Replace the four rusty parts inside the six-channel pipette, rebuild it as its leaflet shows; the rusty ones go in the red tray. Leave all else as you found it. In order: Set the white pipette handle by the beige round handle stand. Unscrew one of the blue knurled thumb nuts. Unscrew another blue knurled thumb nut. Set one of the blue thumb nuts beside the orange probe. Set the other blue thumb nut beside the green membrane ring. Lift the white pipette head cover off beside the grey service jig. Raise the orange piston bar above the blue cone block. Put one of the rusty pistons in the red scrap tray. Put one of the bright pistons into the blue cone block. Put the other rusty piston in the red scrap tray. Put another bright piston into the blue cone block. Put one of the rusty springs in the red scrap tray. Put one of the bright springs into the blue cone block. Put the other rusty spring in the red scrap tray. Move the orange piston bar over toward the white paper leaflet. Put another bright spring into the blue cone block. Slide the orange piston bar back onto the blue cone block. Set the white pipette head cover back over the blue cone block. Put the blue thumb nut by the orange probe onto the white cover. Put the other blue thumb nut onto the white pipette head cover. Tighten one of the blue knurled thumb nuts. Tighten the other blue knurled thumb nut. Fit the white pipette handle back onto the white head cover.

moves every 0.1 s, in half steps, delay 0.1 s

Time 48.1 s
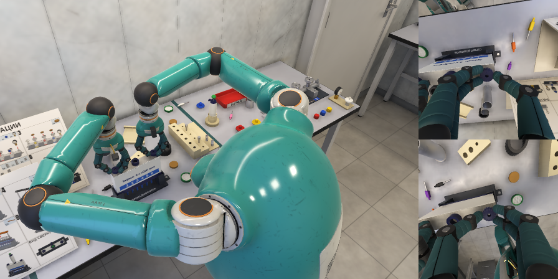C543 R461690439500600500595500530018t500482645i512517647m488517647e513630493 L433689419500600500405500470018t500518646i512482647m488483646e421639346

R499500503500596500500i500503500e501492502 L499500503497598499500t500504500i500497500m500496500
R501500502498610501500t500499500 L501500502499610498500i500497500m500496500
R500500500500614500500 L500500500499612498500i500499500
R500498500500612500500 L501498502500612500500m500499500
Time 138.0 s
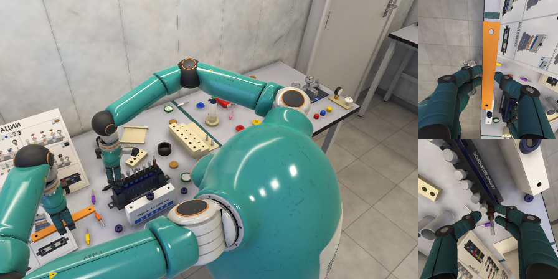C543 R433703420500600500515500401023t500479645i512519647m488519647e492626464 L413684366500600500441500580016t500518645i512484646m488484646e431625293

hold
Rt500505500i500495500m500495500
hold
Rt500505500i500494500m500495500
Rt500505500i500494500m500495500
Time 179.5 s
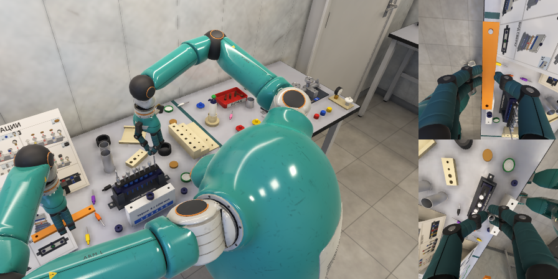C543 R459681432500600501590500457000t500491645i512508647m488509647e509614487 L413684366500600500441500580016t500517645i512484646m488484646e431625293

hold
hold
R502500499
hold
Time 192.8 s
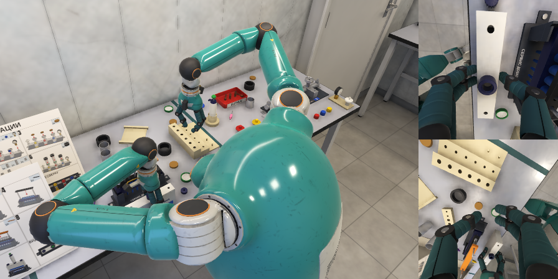C543 R492684469500600500590500456022t500480646i512520646m488519646e554613509 L462715409500600500440500580031t500525645i512476647m488476647e422652345

Lt500495500i500505500m500505500
Lt500496499i500503499m500503499
Lt500486495i500510497m500510497
Lt500476489i500517493m500517493
Lt500474488i500520492m500520492
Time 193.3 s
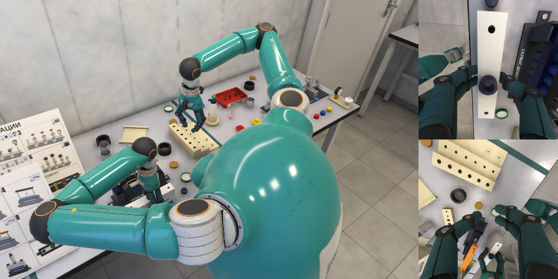C543 R492684469500600500590500456022t500480646i512520646m488519646e554613509 L462715409500600500440500580026t500522645i512478646m488478646e422652345

Li500521492m500521492
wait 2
L498484501e497482504
L496468502
L495452503
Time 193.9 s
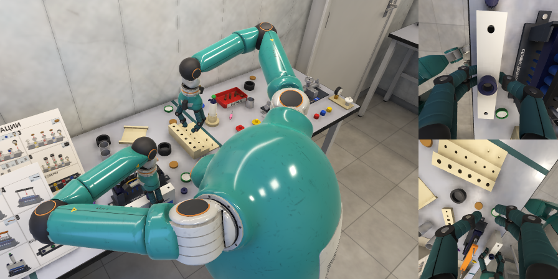C543 R492684469500600500590500456022t500480646i512520646m488519646e554613509 L462713409500600500440500580026t500521645i512479646m488479646e422649345

L492440506
L487426509
L482416509
L481408512
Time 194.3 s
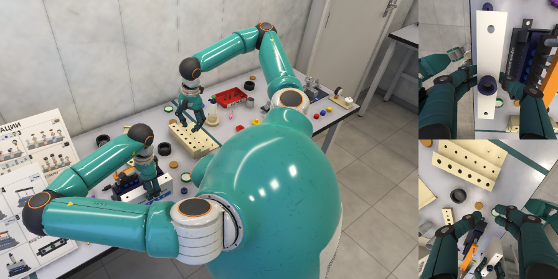C543 R492684469500600500590500456022t500480646i512520646m488519646e554613509 L460699410500600500440500580026t500521645i512479646m488479646e421640346

L481404512
L483406511500502500500
L483414511
L479430511
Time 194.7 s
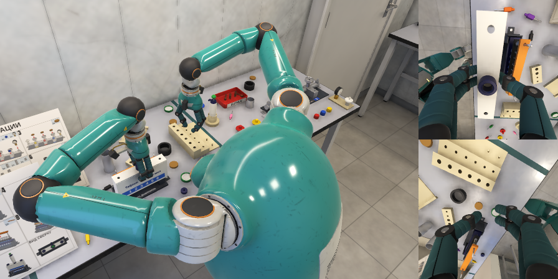C543 R492684469500600500590500456022t500480646i512520646m488519646e554613509 L456678412500600500441500581026t500521645i512479646m488479646e421628347

L475450513
L479486511
L482512509
L489516505
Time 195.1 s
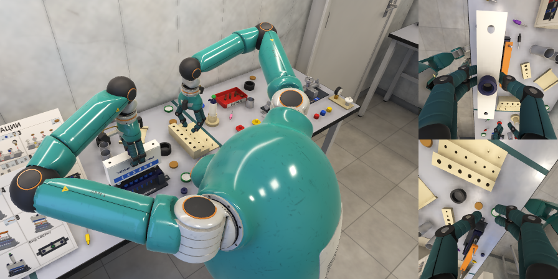C543 R492684469500600500590500456022t500480646i512520646m488519646e554613509 L451671415500600500441500581026t500521645i512479646m488479646e421626347

hold
hold
hold
hold
L500500513
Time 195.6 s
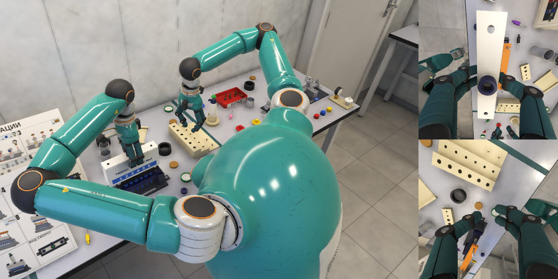C543 R492684469500600500590500456022t500480646i512520646m488519646e554613509 L450672415500600500441500581026t500521645i512479646m488479646e421627347

L496500529
L495498538
L497498542
L495500543498498501500
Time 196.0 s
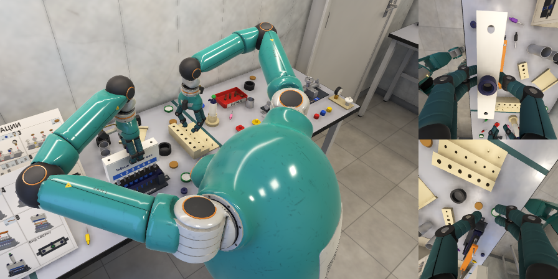C543 R492684469500600500590500456022t500480646i512520646m488519646e554613509 L449672423500600500441500581026t500521645i512479646m488479646e423627354

L496504540
L496514531
L497528521500500500500
L498536510
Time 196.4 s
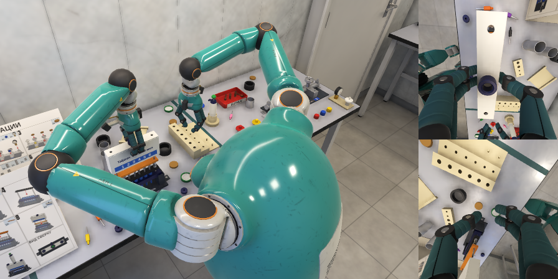C543 R492684469500600500590500456022t500480646i512520646m488519646e554613509 L448675430500600498440501580026t500521645i512479646m488479646e425628361

L499536503500500500500
L498534501
L500528500
L500520500
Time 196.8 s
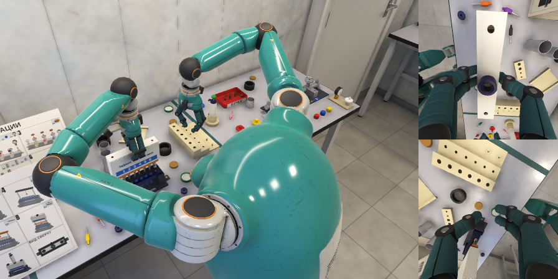C543 R492684469500600500590500456022t500480646i512520646m488519646e554613509 L448682430500600498440502580026t500521645i512479646m488479646e424632361

L500516500
hold
hold
hold
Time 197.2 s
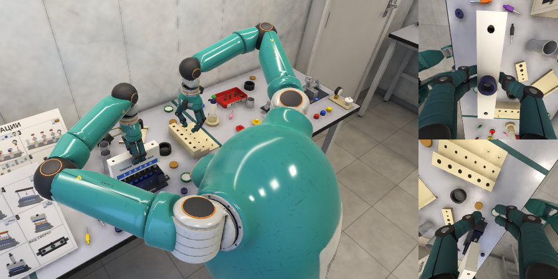C543 R492684469500600500590500456022t500480646i512520646m488519646e554613509 L448685430500600498440501580026t500521645i512479646m488479646e424633361

L500508500
L500518500
L500526500
L500528500
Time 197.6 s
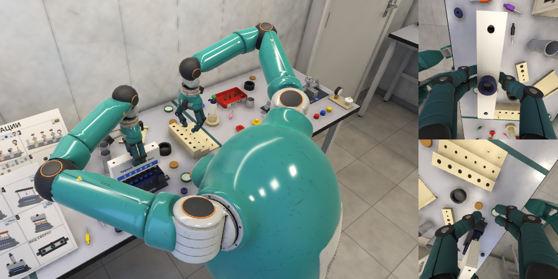C543 R492684469500600500590500456022t500480646i512520646m488519646e554613509 L448689430500600498440501580026t500521645i512479646m488479646e424635360

L500526500
L500522500
L500520500
L500518500
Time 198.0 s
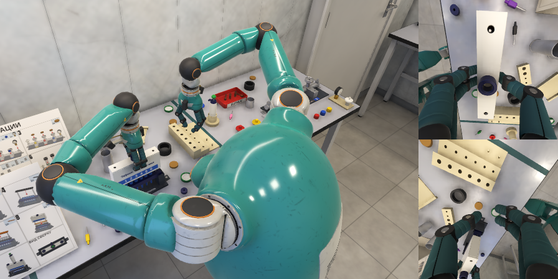C543 R492684469500600500590500456022t500480646i512520646m488519646e554613509 L448694430500600498440501580026t500521645i512479646m488479646e424638360

L500512500
L500508500
hold
hold
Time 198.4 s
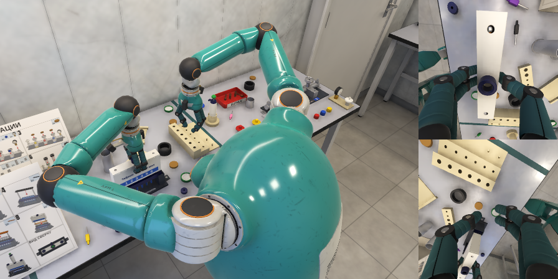C543 R492684469500600500590500456022t500480646i512520646m488519646e554613509 L448696431500600498440501580026t500521645i512479646m488479646e424639360

hold
L499500498
L499502498
L500506500
L500508500
L500508500
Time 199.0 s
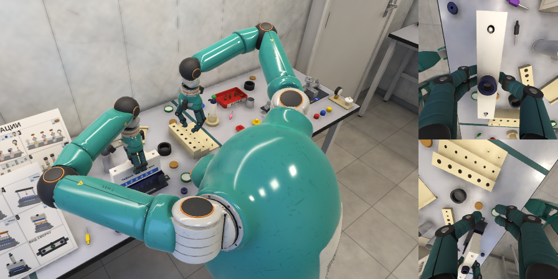C543 R492684469500600500590500456022t500480646i512520646m488519646e554613509 L448697430500600498440501580026t500521645i512479646m488479646e424640360

L500506500
L502504499
L502502499
L500502500
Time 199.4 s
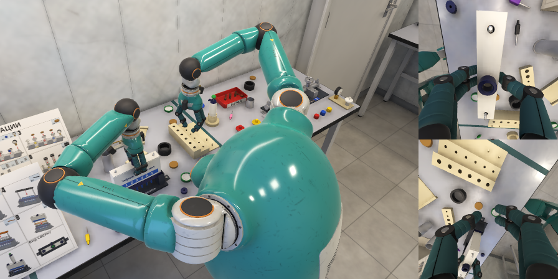C543 R492684469500600500590500456022t500480646i512520646m488519646e554613509 L448698430500600498440501580026t500521645i512479646m488479646e424641360

hold
hold
hold
R497508486500494500500t500497500i500503500m500503500 Lt500487496i500511497m500511497
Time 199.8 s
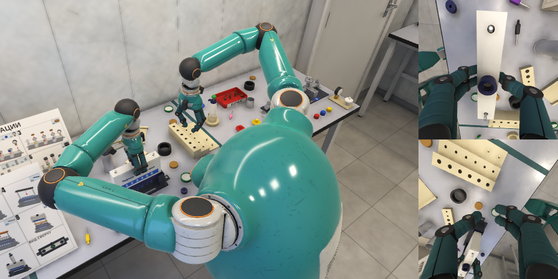C543 R492684469500600500590500456022t500480646i512520646m488519646e554613509 L448698430500600498440501580026t500521645i512479646m488479646e424641360

R497520468500488500500 Lt500500501i500501500m500501500
R495528454500480500500t500497500 L500500500t500501500i500499500m500499500
R493532445500474500500 L500498500t500502500i500497500m500497500
R494540434500464500500 L500486500t500503499i500496500m500496500
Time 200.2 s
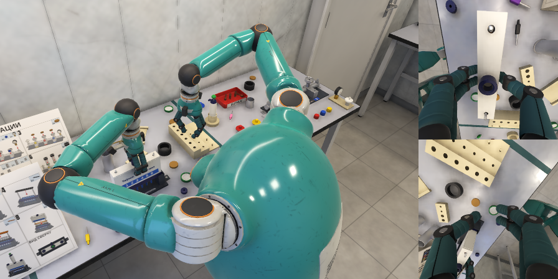C543 R491690459500600500595500470028t500477646i512522647m488522646e546616508 L448698430500600498440501580030t500524645i512476647m488476646e424641360

R494546425500456500500e430520481 L500468500t500507500i500493500m500493500
R492546421500450500500 L498452496t500507500
R492546421500450500500 L497442490500498500500
R494548425500456500500 L494444470500486500500i500498500m500498500
